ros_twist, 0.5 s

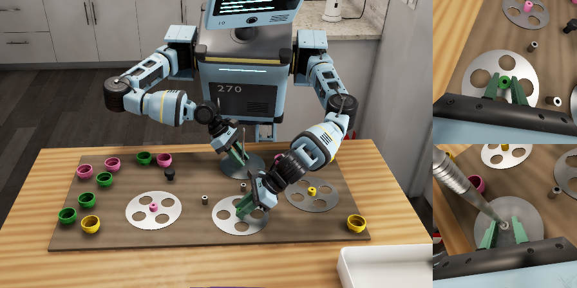R 437 27 38, 20 63 -75, 95 -31 -1, 30. L 676 37 33, 10 -66 -74, -99 -16 1, 25. Base. Camera 1614 87 920, -82 -10 -57, -12 99 -1

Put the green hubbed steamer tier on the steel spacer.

right_twist: {linear: {x: 0.006, y: -0.151, z: 0.041}, angular: {x: 0.00, y: 0.00, z: -0.23}}
right_gripper: {position: 0.062}
left_twist: {linear: {x: -0.046, y: 0.048, z: 0.137}, angular: {x: 0.00, y: 0.00, z: 0.00}}
left_gripper: {position: 0.000}
cmd_vel: {linear: {x: 0.000, y: 0.000}, angular: {z: 0.000}}
